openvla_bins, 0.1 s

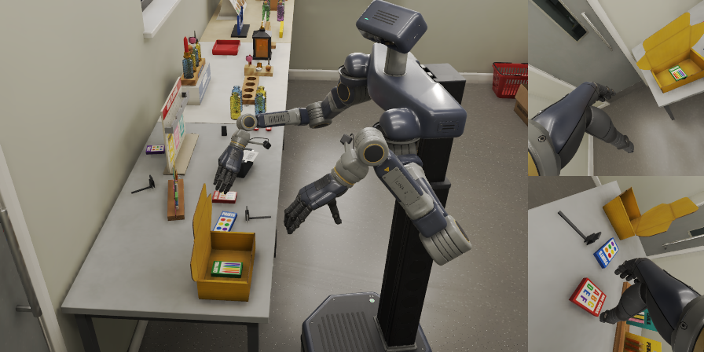R -141 26 1953, -40 75 52, -7 55 -84, 84, tips 15 -3 124, 21 96 125, 4 96 126, -12 97 122, -27 93 108. L 118 108 1245, 1 84 55, 100 -6 8, 96, tips 15 12 123, 21 -106 124, 4 -106 125, -13 -107 122, -28 -104 102. Base. Camera 1172, -1 -84 -55

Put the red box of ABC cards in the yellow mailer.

126 127 132 128 128 128 223 128 128 128 128 128 128 128 128 128 128 128 128 128 128 128 128 128 128 128 128 128 255 128 128 128 128 128 128 128 128 128 128 128 128 128 128 128 128 128 128
